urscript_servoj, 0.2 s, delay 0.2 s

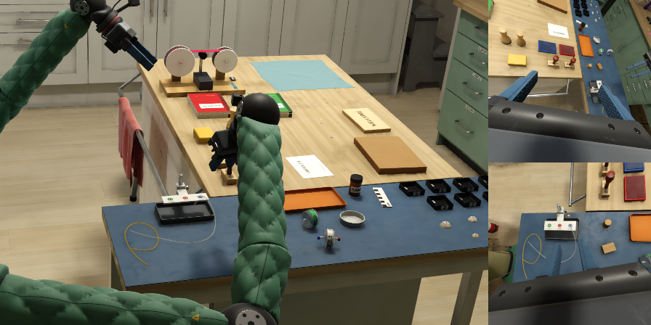R joints 81 14 -64 98 -80 82 -26, 679 220 976, -19 56 -81, 95 32 0, 31. L joints 4 66 43 123 -90 91 19, 562 589 1077, 72 -30 -63, -20 -95 23, 110. Torso joints 466. Camera 309 -1343 1783, 23 86 -45, 97 -22 8
servoj([1.4121, 0.2527, -1.1202, 1.7152, -1.3966, 1.4252, -0.4480]) # right
rq_move(184) # right
servoj([0.0698, 1.1515, 0.7517, 2.1514, -1.5644, 1.5798, 0.3239]) # left
rq_move(0) # left
set_torso([0.466])

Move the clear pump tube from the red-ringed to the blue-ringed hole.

servoj([1.4214, 0.2572, -1.1110, 1.7112, -1.3836, 1.4365, -0.4502]) # right
